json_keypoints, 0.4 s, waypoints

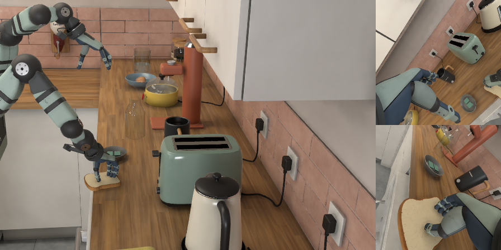R 486 -127 20, 0 1 -100, 70 71 1, 37, tips 13 15 104, 18 64 105, 3 65 105, -10 65 102. L 459 -16 383, 0 0 -100, -100 0 0, 81, tips 13 10 103, 18 -89 104, 3 -89 105, -11 -90 102. Camera 525 -1708 869, 14 91 -38, 99 -14 4
{"right": {"points": [485.1, -127.6, 140.2, 465.5, -147.2, 20.0, 505.8, -106.6, 20.4], "thumb": [12.7, 14.7, 104.2], "index": [17.6, 64.5, 105.1], "middle": [3.4, 64.8, 104.8], "ring": [-10.4, 65.1, 102.3]}, "left": {"points": [459.4, -16.0, 503.2, 408.9, -15.7, 383.3, 509.5, -15.8, 383.1], "thumb": [12.6, 10.3, 103.3], "index": [17.7, -89.0, 104.3], "middle": [3.4, -89.5, 105.3], "ring": [-10.6, -90.1, 102.1]}}

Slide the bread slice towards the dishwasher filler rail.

{"right": {"points": [475.4, -105.9, 140.3, 453.6, -123.0, 20.0, 500.0, -88.8, 20.5], "thumb": [13.5, 15.2, 104.3], "index": [17.6, 64.7, 105.1], "middle": [3.4, 65.4, 104.6], "ring": [-10.5, 64.9, 102.3]}, "left": {"points": [459.5, -15.4, 503.2, 409.1, -15.3, 383.2, 509.7, -15.3, 383.2]}}
